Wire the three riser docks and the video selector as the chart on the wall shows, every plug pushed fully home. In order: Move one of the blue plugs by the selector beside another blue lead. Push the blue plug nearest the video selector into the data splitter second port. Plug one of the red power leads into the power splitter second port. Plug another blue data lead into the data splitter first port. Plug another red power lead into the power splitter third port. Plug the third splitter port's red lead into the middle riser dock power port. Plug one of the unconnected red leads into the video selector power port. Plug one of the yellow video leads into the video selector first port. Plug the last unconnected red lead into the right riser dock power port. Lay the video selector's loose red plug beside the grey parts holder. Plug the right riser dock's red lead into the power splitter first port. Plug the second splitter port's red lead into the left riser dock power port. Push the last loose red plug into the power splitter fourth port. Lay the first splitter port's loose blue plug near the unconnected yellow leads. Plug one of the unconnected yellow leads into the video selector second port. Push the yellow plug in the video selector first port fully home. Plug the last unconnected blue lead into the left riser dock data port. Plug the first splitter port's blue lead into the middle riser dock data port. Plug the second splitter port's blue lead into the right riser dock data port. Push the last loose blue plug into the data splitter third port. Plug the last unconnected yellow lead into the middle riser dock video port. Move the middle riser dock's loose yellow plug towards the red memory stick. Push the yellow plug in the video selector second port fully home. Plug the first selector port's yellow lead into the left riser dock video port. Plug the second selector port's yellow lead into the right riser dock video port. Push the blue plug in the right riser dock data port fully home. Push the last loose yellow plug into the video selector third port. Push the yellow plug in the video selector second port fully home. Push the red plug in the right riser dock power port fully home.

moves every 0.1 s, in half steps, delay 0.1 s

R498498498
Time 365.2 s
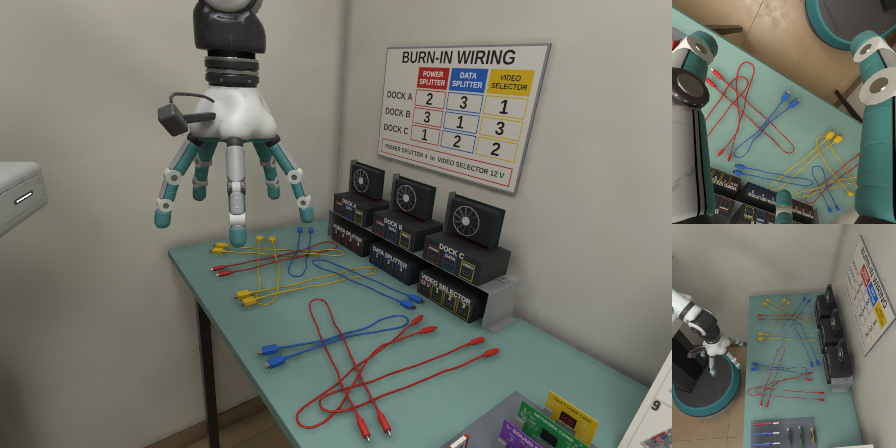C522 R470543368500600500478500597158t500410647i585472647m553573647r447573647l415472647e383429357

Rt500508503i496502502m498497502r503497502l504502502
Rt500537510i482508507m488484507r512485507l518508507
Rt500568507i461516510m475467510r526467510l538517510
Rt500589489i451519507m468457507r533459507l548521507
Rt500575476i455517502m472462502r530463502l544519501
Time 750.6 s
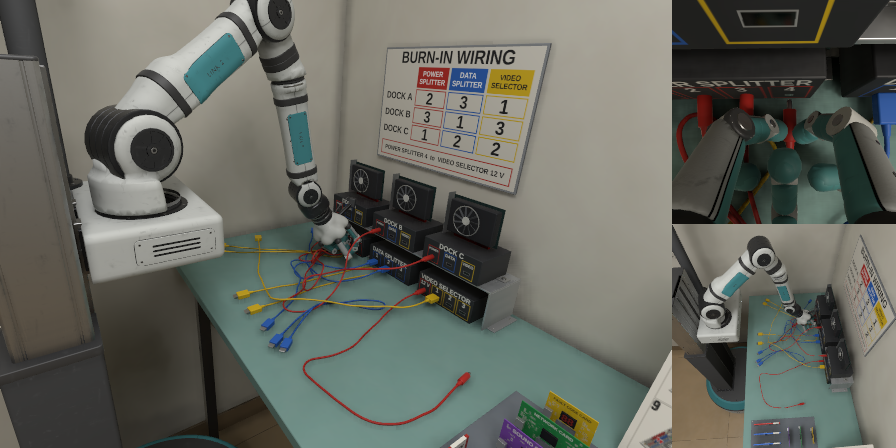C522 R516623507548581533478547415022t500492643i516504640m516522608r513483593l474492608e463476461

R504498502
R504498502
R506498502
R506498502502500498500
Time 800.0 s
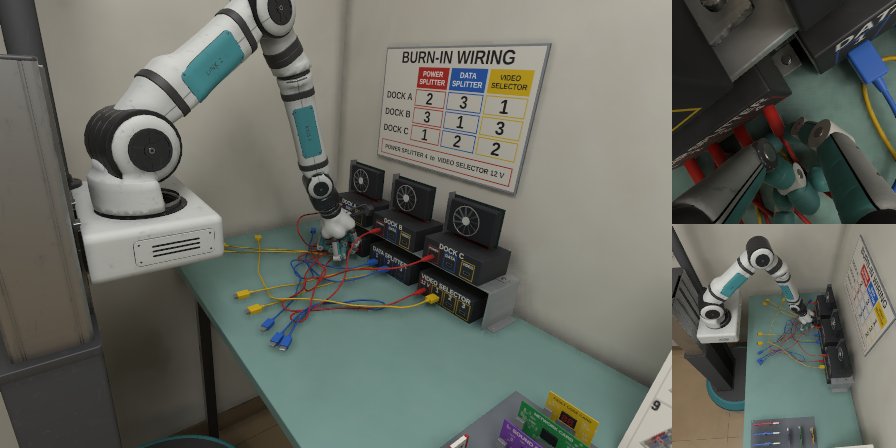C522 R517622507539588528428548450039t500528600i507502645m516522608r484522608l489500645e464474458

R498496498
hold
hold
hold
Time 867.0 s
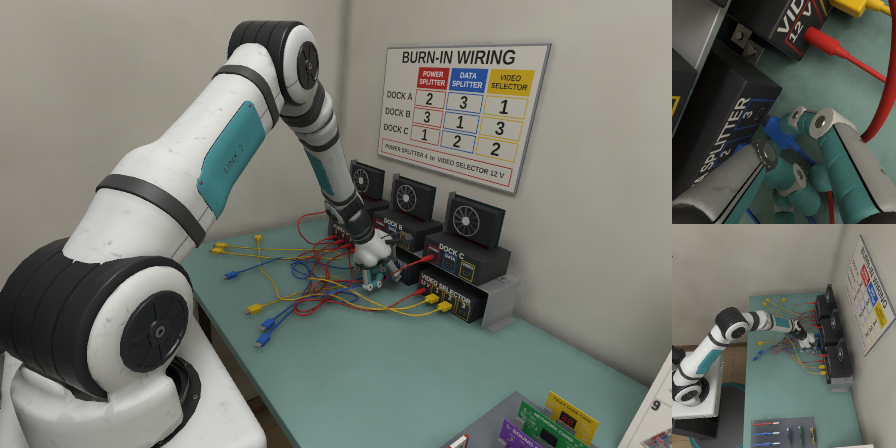C522 R542620468554581522419557488039t500528600i510493645m516522608r484522608l485505645e479499386

R508494497517502511500
R510494499513502509500
R508498503
R506500504
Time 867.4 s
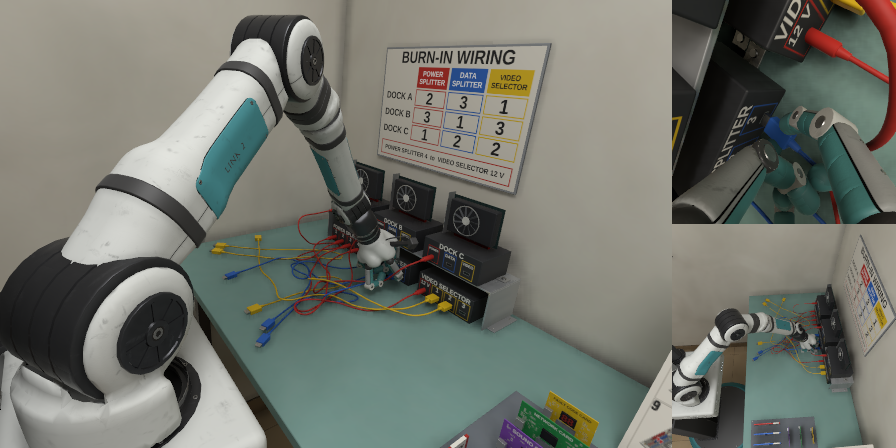C522 R544620469550582528415553494039t500528600i510493645m516522608r484522608l485505645e481498385

R504502502
R504502502
R504502502
R506502504
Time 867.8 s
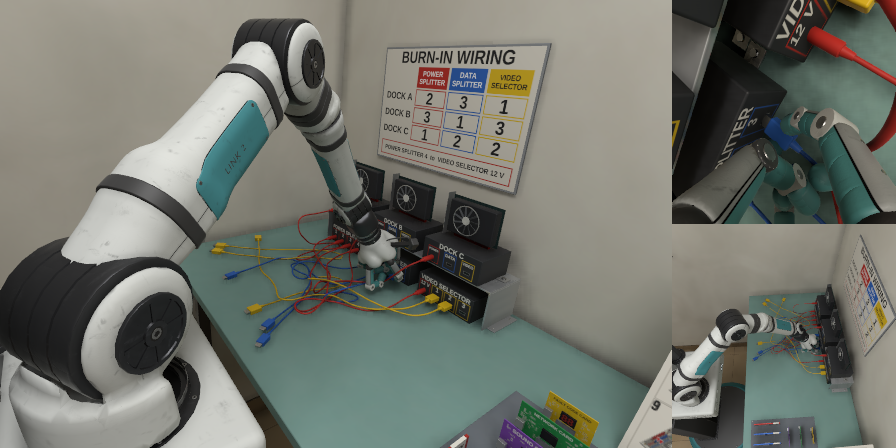C522 R544621470550582528415553494039t500528600i510493645m516522608r484522608l486506644e482499385

R504502502
R502500500
hold
hold
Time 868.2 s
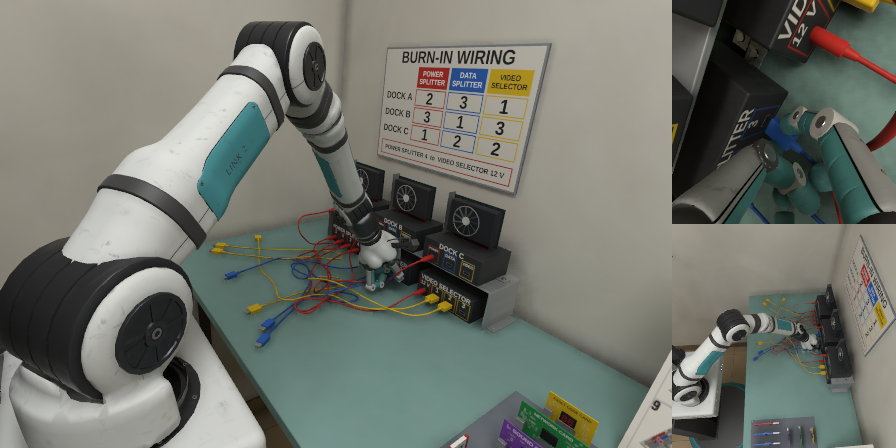C522 R545621470550582528415553494039t500528600i511494645m516522608r484522608l486506644e482499385

hold
hold
hold
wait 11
R506498502
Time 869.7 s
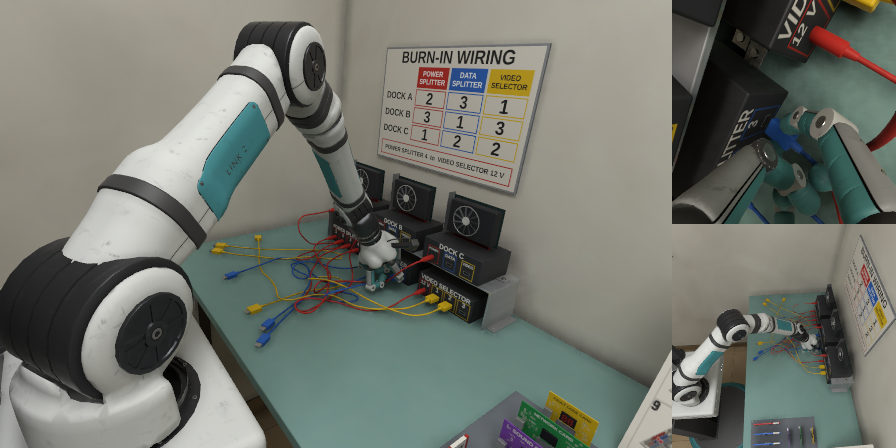C522 R545621470550582528415553494039t500528600i511494645m516522608r484522608l486506644e482500385

R508498503
R508498503
R508498503
R508498503
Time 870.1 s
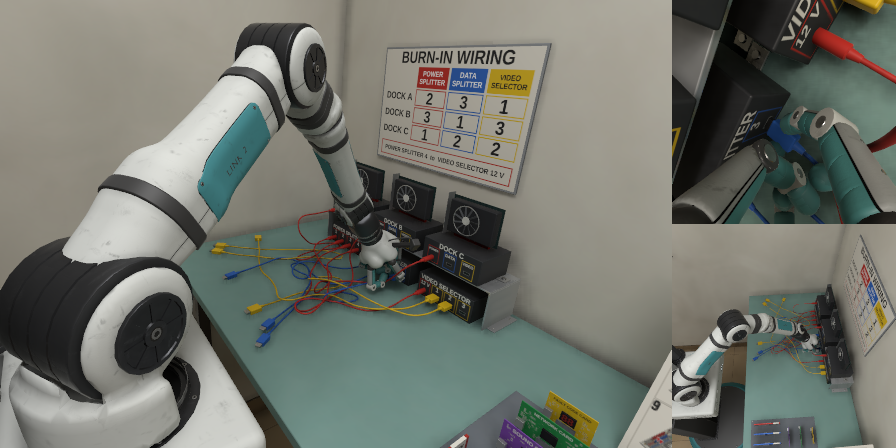C522 R545621470550582528415553494039t500528600i511494645m516522608r484522608l487508643e482500386

hold
R502498500
R500500498
hold
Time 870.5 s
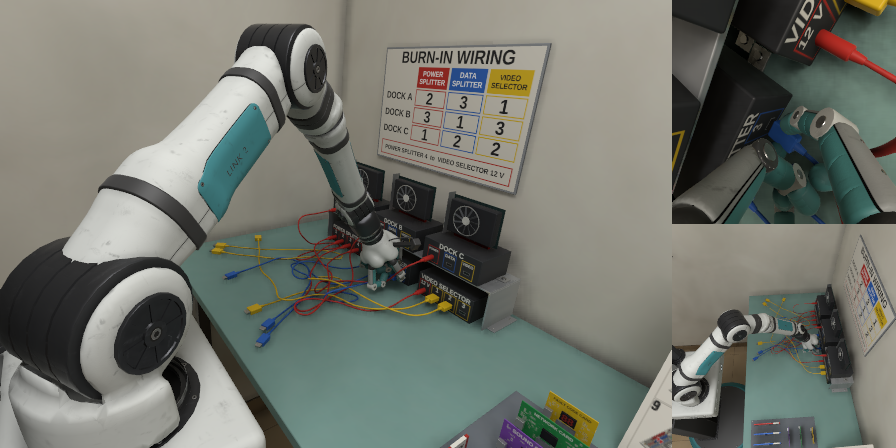C522 R546621471550582528415553494039t500528600i511493645m516522608r484522608l488508642e482500386

hold
hold
Ri507498500l491497500
Ri509497500
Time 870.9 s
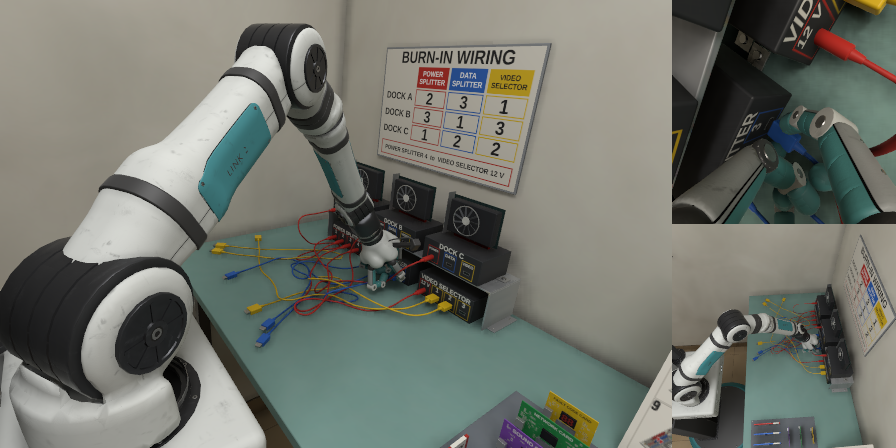C522 R546621471550582528415553494039t500528600i511493645m516522608r484522608l486508642e482500386

Ri509497500l491497500
Ri504499501l491497499
Ri499502501l494493502
Ri497503501l499491504
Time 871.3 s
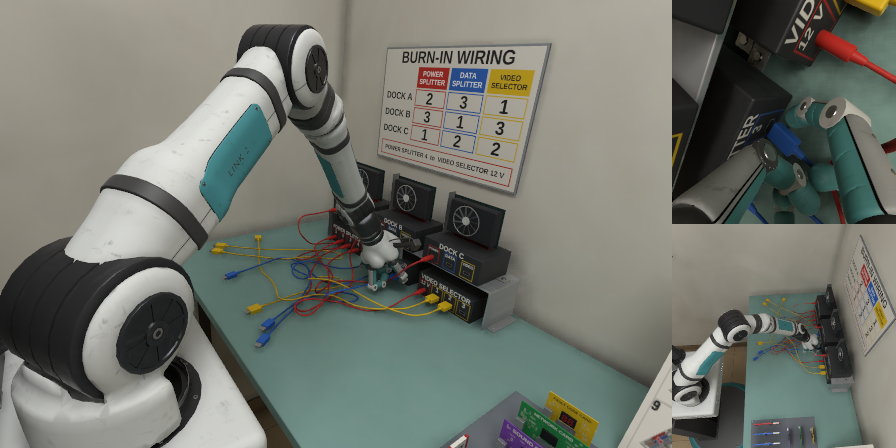C522 R546621471550582528415553494039t500528600i518491646m516522608r484522608l475503642e482500386

Ri497503501l503492504
Rl508488502
Rl509487502
Rl506486502
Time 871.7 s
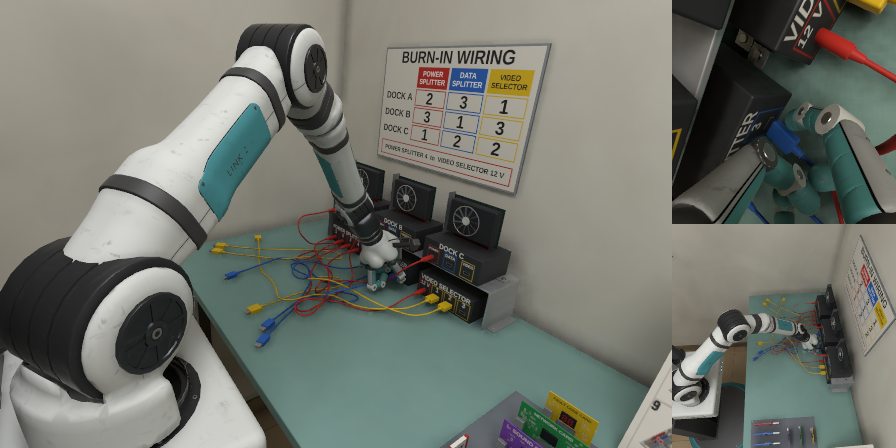C522 R545621471550582528416553494039t500528600i516494647m516522608r484522608l481496645e482500386

Rl502486502
Ri500501500l497487501
Rl492489501
Rl492493499
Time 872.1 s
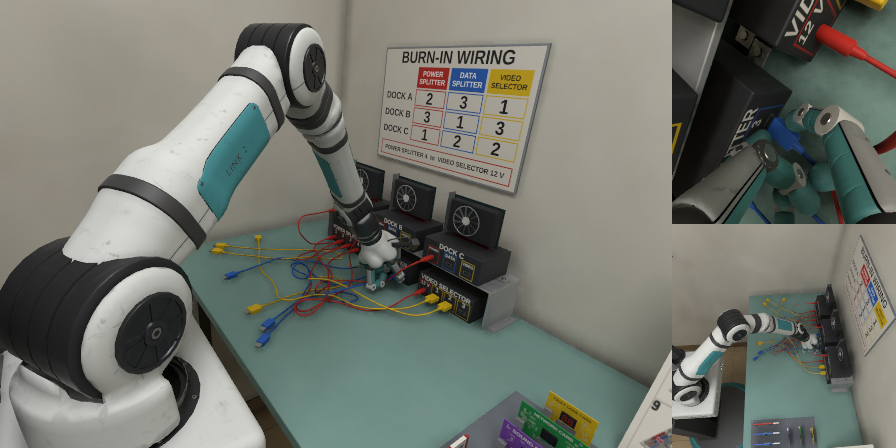C522 R545621471549582528416553493039t500528600i515494647m516522608r484522608l482492646e482500386

Rl491496499
Rl489498500
Rl487499502
Rl486499505
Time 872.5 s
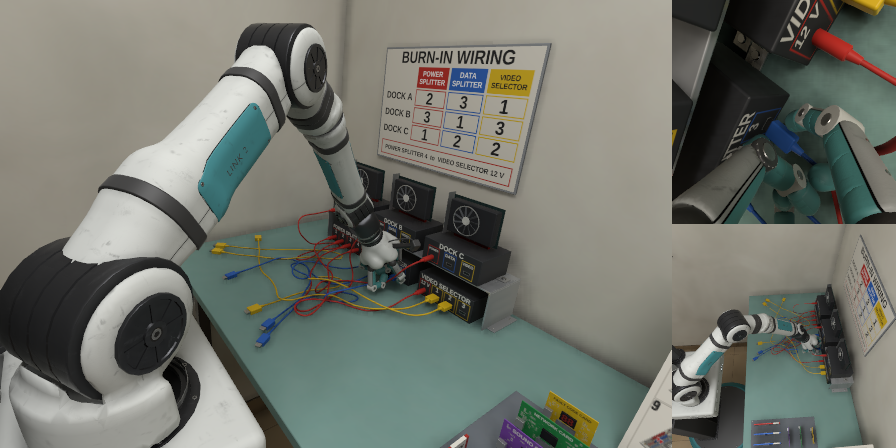C522 R546621470550582528416553494039t500528600i515495647m516522608r484522608l478496643e482500386

Rl491498505
Rl498496504
R504494500l504493503
R504490496500500500500l507490502
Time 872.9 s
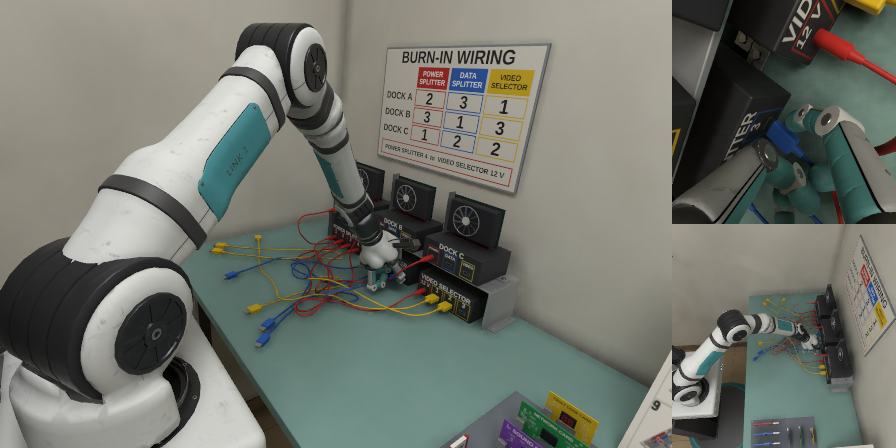C522 R545621471550582528416553494039t500528600i515495647m516522608r484522608l476498646e482500386

R501490492496494500500l508487501
R499492492492486499500l505487500
R495494492490482499500l500492499
R493496491488480499500l494499499
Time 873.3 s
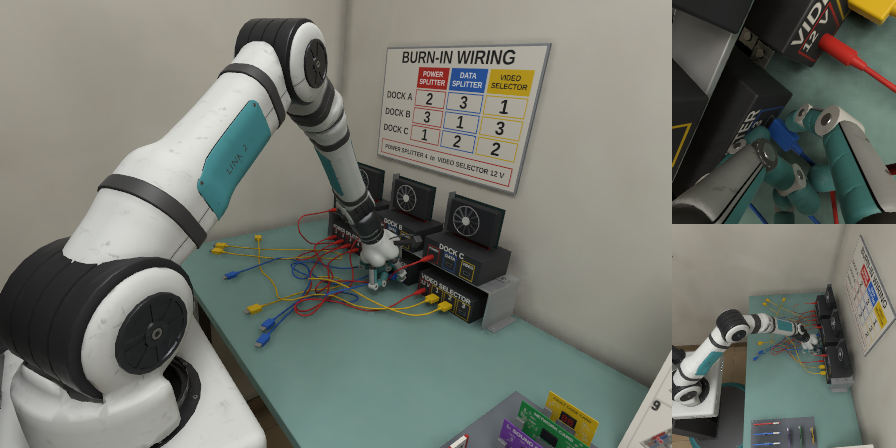C522 R545620470547583529417553483039t500528600i515495647m516522608r484522608l484486646e482498384

R491496493488480499500l488508499
R491496493490480499500l495508500
R491496493490480499500l500504501
R491496493488480499500
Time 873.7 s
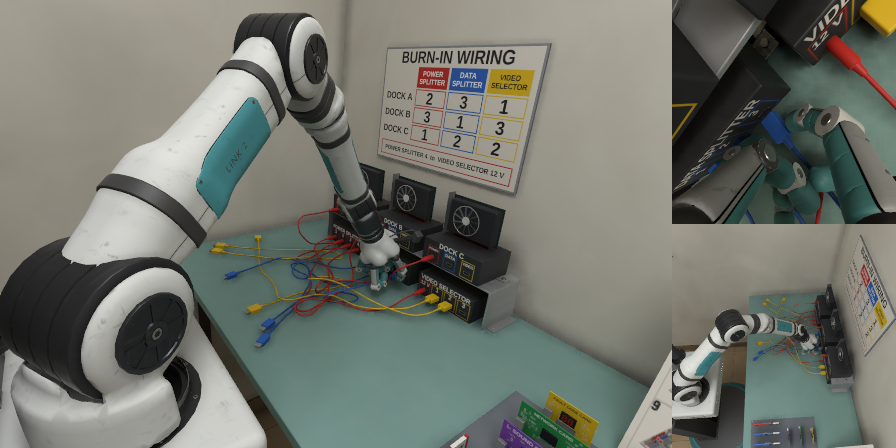C522 R543620468544585528421552466039t500528600i515495647m516522608r484522608l476493646e482497383

R491496493488478499500
R491498493490478499500
R493504493492486499500l501500500
R496510494
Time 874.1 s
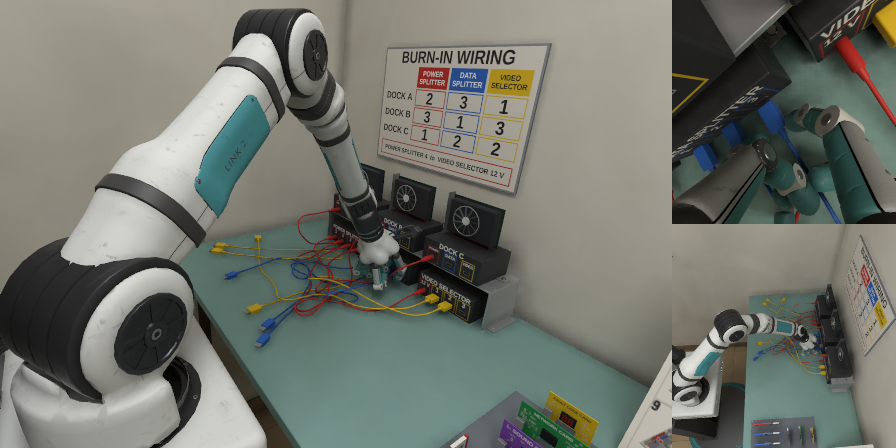C522 R541620467541587527428549451039t500528600i515495647m516522608r484522608l478493647e482496383

R498512496
R500510498
hold
R500500498
